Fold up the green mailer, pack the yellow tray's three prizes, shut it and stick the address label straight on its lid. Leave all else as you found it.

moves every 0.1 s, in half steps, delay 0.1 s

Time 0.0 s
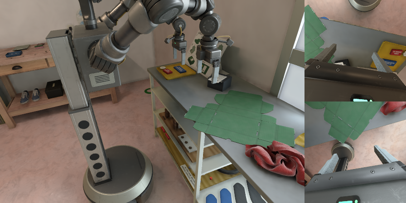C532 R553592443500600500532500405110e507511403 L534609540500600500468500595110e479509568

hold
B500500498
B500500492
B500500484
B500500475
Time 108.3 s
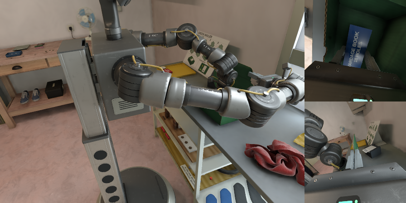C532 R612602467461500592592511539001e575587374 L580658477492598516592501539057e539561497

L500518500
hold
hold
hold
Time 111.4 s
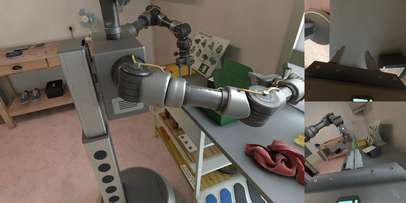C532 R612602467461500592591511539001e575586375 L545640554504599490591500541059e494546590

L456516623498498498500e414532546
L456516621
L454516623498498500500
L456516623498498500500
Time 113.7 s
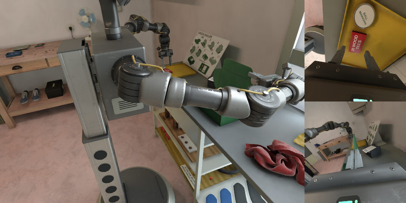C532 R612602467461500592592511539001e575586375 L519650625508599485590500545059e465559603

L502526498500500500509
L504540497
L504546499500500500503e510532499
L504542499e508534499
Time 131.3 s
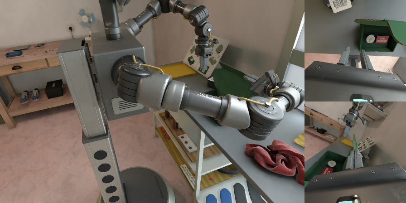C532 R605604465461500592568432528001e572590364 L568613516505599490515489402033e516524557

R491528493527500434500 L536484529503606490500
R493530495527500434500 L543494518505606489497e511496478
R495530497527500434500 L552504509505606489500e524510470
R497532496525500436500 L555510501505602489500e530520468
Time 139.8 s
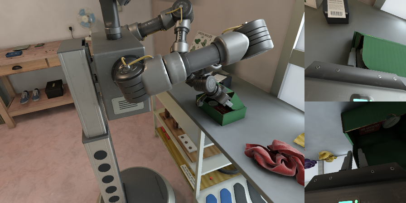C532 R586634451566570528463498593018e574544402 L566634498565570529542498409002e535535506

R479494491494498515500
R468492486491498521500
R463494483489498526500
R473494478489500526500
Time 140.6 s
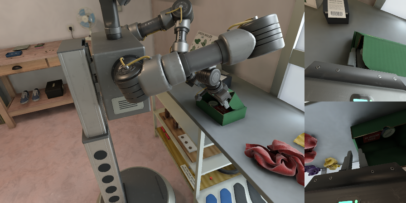C532 R580632443547585521463498593018e574538385 L566634498565570530542499409002e535535506

R533450473519550536505
R525438505524564541500
R521436517526570543500
R517438522526570541500
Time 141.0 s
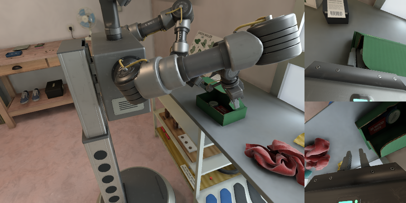C532 R587623435533593519493482598023e570534368 L566634498565570530543499410002e535535506

R516444526524572541500
R503458548515570538500e502482542
R488474576505570536503
R474492603496566531500
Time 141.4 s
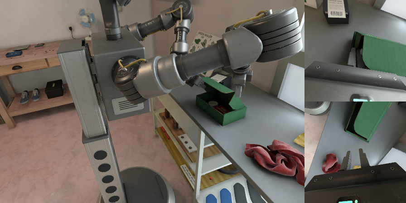C532 R590613441516596522545473585023e569531368 L566634498565570530543499410002e535535506

R465506612490562528500
R461512614487558526500
R460514606487554524500e489508641
R467522585491542519500e483502611
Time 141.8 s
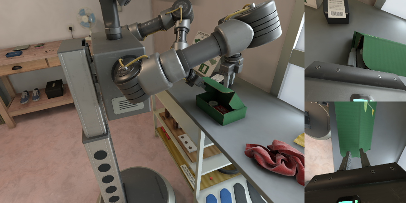C532 R584612462504599512581490558026e571531394 L566634498565570530543499410002e535535506

R476530560493526511500e486508577 L500500500500500500519
R489530534499512504500e495516539
R494524515e502518516
R499514504e503510504 L502500498498500498500
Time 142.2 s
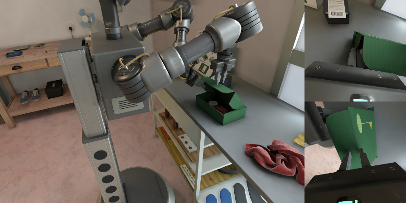C532 R578617475496600507592501540026e568532411 L566634499565570530543499410002e535535506

Re502506502
hold
L499498496498502502500
L491496491495500509500
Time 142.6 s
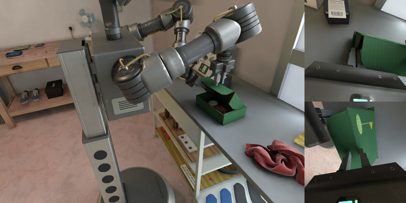C532 R578618475497600507592500540026e568533412 L566634499566569530543498410009e535535506

R500506500 L478494489494500515500
L468492484491500521500
L462492485487500526500
L465494497487500524500
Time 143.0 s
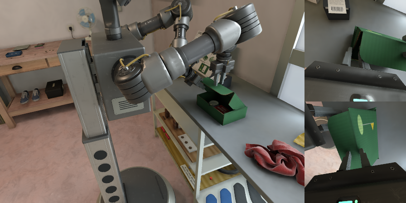C532 R578619476496600507592501540026e568534412 L562633496560576527543499410021e534532510

L468496517489500522497
L469494555490502517497
L471492585486504514500e462486647
L490498590475512509489e438502694
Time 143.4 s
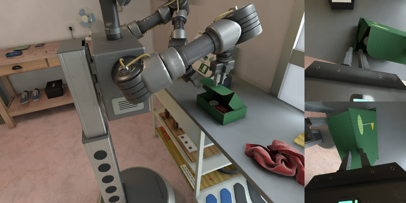C532 R578619476496600508592500540026e568534412 L555632499548585521543498410018e531528525

L516504574465520507500e412536728
L537508566458524506495e390570727
R498506498 L564512556458528514500e399578673
R491510495 L591512548461532522500e437566600
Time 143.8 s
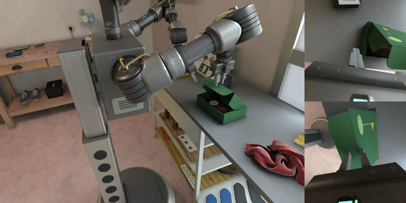C532 R578619476496600508592500540026e569534412 L557632515543590497533481408000e516533566

R487514492 L615512531465532527500
R484518490500500502500 L621514514470530530500
R484522488 L621518485472520528500
R484522490 L618522460471510524500
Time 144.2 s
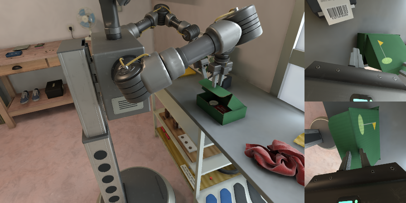C532 R576621475496600508592500540026e569535411 L577635522524592468519463409000e512545575

R485520492 L609528439475502522500
R487516494 L601530426478498517500
R491510495 L579534412485498510500
L559540403490498503500
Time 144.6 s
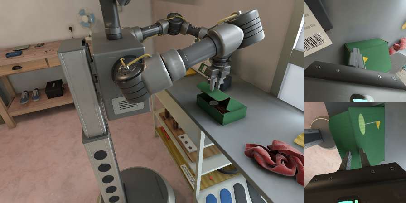C532 R573625473496600508592501540026e570537409 L598640513508587451522450416000e530557553

L538538410494498499500
L528532423
L516518453
L507508479
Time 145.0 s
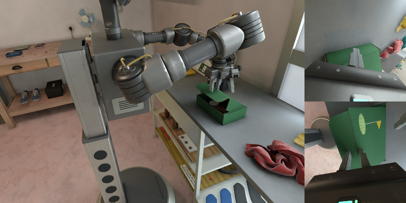C532 R572626473496600508592501540026e571538409 L608647496507584446523446419000e537568535

hold
hold
hold
R500502502500500500524 L491502491
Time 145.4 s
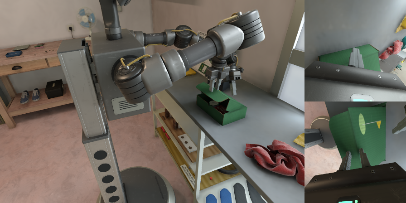C532 R572626473496600508592501540026e571538409 L609648493508584446523446419000e538569533

L482506484
R501504504502500500500 L477506479
R501504504 L477506481
R501504506502500502500 L486504486
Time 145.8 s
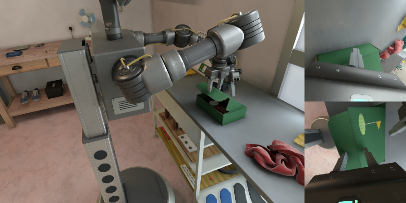C532 R573626473496600508592501540050e571538409 L606649491508584446523446419000e537569536

R501506506502500500500
R501508506505500493500
R501510504510500483500
R502512500513500474500
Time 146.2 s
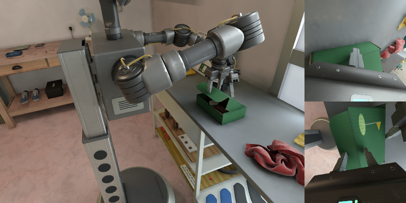C532 R573627475497599510592499540050e571539409 L604649489508584446523446419000e537568537

R502516500514500468500
R508520503513500466500e501502496
R515524508514500470500e502508502
R521524509
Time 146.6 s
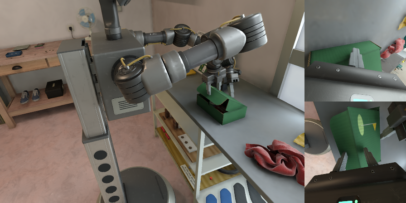C532 R573630475517597518589477539050e572539407 L604649489508584446523446419000e537568537

R524522511500500500500
R523522509
R517522508
R506522503503500494500
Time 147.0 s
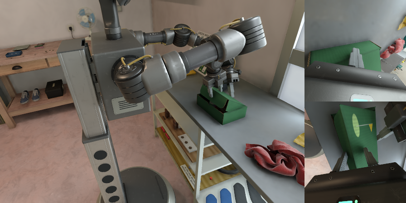C532 R577634476521595521588472538050e572542408 L604649489508584446523446419000e537568537

R500520500508500485500
R496520499509500479500
R494518497509500479500
R496516499509500481500
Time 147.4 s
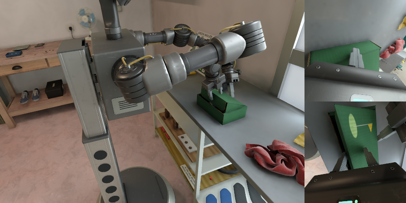C532 R577638476529593524586464537050e573545408 L605649489508584446523446419000e537568537

R496512499508500483500
hold
hold
hold
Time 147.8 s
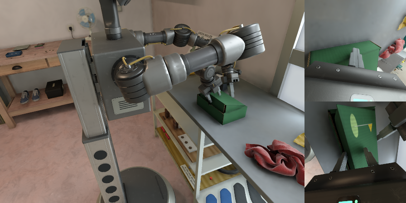C532 R576640476538588528581453535050e573547410 L605649489508584446523446419000e537568537

R496506501497500505510 L498488514500500498500
R490514501491502511517 L498474531501500496500
R486520500487502520500 L499458553503500492500
R482522500483502527516 L495452565505500489500
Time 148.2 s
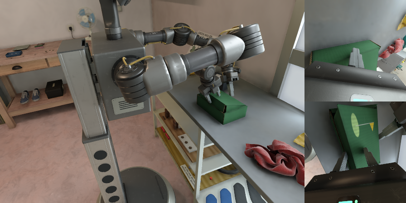C532 R575641476536590526583457536050e573547410 L604647492509584447522446419000e536566540

R486526498484502528500 L476450574507496489500
R490528497487500526500e499514510 L450452576508492487500e441444611
R495526497492500517500 L428456575508486487500e422448624
R499522496495500509500 L413462575506482487510e410458621
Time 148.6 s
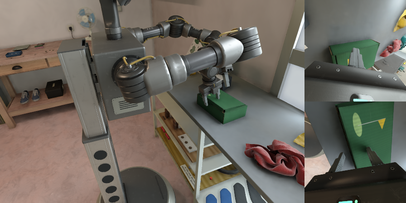C532 R572646475519597516589476538066e573550413 L600638505518585451520448417000e528557557

R501520496 L409462573502476488506
R501512496500500502497 L415462570498468488513
R501488496500500502500 L436462559486454488500
R504460497499500504495 L460466546472442488515
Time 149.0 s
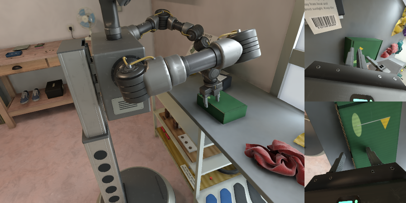C532 R572648475516598515590479539064e573552413 L583630520534584457529448420007e508551580

R510428501497500506500 L485470534464436487500
R518412500497500506492 L494476529462436489510e430538548
R535420493497500510500 L500484526460436489500e442540536
R555438488500500512491 L500492526460436489500e449540527
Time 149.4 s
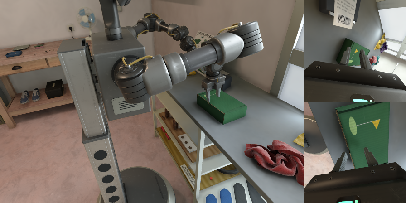C532 R574637475513598513590483539051e572544410 L578624528558571460552430450028e491557594

R572456484500500514500e499480476 L500504528460434487500e457548522
R576464483500500516491e498484486 L500512530460434487500e466552517
R578462483500500514500 L499514535460434487500
R572468484500500514495 L495524535460436489503
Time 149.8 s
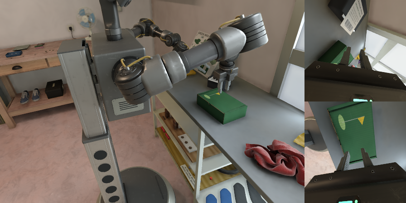C532 R586626472503599513591492540033e572539406 L578623534578556473557418497028e482565598

R565470487500500512500 L496522529466444489500
R551478489499500510500 L497518523475458491500
R529488494 L498510512485476494500
hold
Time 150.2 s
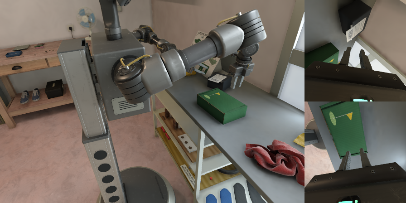C532 R599621470494599513592500540028e571538409 L577628540588546494545419537028e480576599

L500500500500498500500
hold
hold
hold
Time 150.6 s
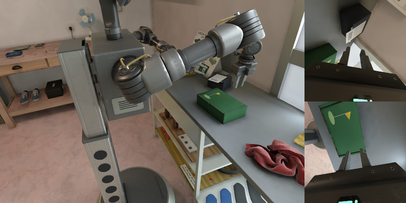C532 R601620469494599513592501540028e570538410 L577628541589546496543419541031e480577598

hold
hold
L505514495509500489500
L511528494519502479500
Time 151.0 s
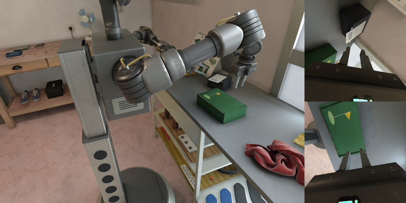C532 R601620469494599513592501540028e570538409 L577628541589545496543419540031e480577598

L514546498526502472500
L516548502532500465497e499630460
L518552502533498463500
L523552503537498461497
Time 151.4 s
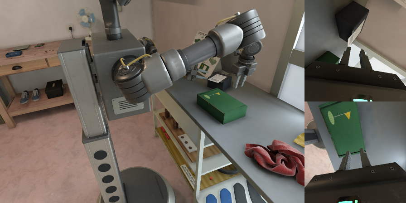C532 R601620469494599513592501540028e570537409 L580637540596528502527407524028e480595594

L531542502532498465500
L539528503521498477497
L543512502512498486500
L537504503507500493478
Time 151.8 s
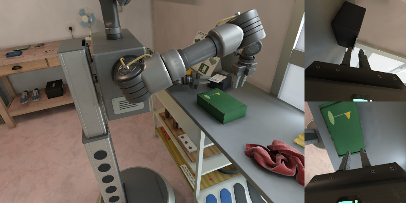C532 R601620469494599513592501540028e571537409 L587644540599508506508401507022e484613584

L524504501
L510500501
hold
hold
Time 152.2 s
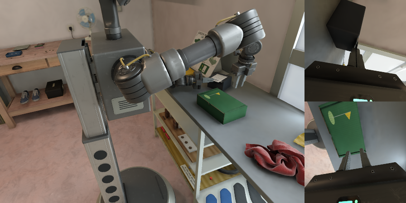C532 R600620469494599513592500540028e570537409 L591644541600506506506400504000e487614581

hold
hold
hold
L498490498498500500500
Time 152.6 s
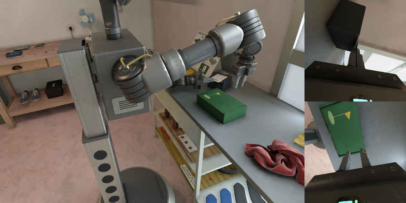C532 R601620469494599513592501540028e571537409 L591644541600506506506400504000e487614581

L498478498496500503500
L495458497495500505500
L495442493493500507500e503458524
L492436471491504509500
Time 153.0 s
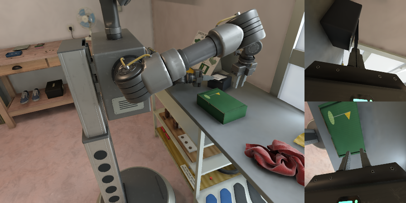C532 R601620469494599513592501540028e571537409 L590639540599508506508401507000e486612583

L490442445491508511500
L488464411493512509500
L484484387495516507500e536514471
L483500375497518505500e543526458
